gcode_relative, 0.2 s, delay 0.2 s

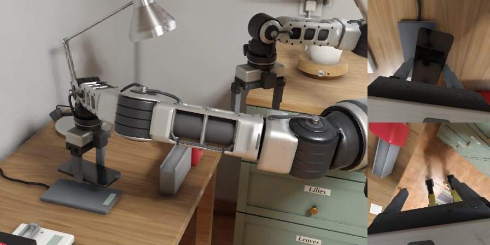R 397 72 204, 0 0 -100, 0 -100 0, 110. L 527 457 66, 3 2 -100, 53 -85 0, 73. Camera -546 800 739, 79 -44 -44, -47 -88 4

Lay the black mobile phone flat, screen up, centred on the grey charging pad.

T2 G91 G1 X-3.2 Y8.7 Z-8.1 A-0.1 B0.0 C4.1 S64.6
